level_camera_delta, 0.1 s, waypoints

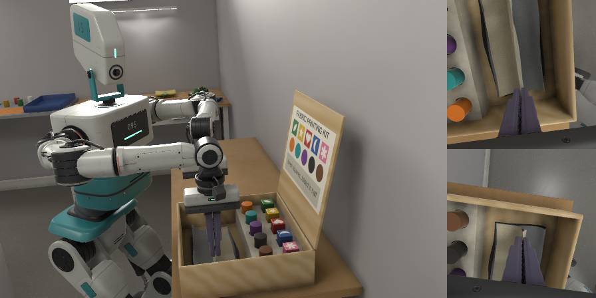R -51 550 821, 0 100 0, -99 0 -13, 2. L -78 550 1028, -1 100 0, -99 -1 -14, 2. Base. Camera 642, -2 33 94, 100 5 0

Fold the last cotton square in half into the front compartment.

R489513499500499500503 L489513499500499501502 B500500500
